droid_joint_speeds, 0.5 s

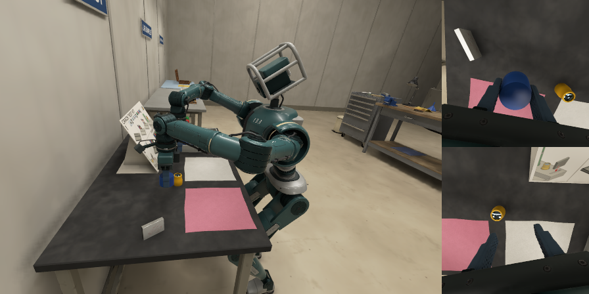R joints 114 5 -101 76 -65 87 -127, 469 32 168, 1 0 -100, 26 -97 0, 65. L joints 108 47 -101 91 -78 92 -136, 500 249 129, 0 0 -100, 2 -100 0, 48. Torso joints 282. Base. Camera 442 887 541, -18 -90 -40, -98 16 8

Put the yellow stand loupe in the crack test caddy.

[-0.21, -0.32, -0.06, -0.25, -0.10, -0.15, 0.04, 0.41, 0.26, 0.29, 0.16, 0.50, 0.19, 0.27, -0.06, 0.62, 0.001, 0.000, 0.000, 0.000]
